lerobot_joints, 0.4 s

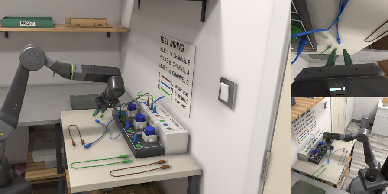R joints 32 34 64 40 96 -108, 533 -183 68, 16 65 -74, -97 24 0, 24. Torso joints 258. Base. Camera -481 -1269 636, 75 59 -31, 63 -78 4
{"j1.pos": 31.6, "j2.pos": 33.9, "j3.pos": 63.5, "j4.pos": 40.0, "j5.pos": 96.2, "j6.pos": -108.3, "grip.pos": 22, "t1.pos": 257.8, "forward.pos": 0.0, "left.pos": 0.0, "turn_left.pos": 0.0}

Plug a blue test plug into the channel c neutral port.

{"j1.pos": 29.9, "j2.pos": 34.7, "j3.pos": 67.0, "j4.pos": 39.1, "j5.pos": 91.6, "j6.pos": -109.6, "grip.pos": 22, "t1.pos": 257.8, "forward.pos": 0.0, "left.pos": 0.0, "turn_left.pos": 0.0}
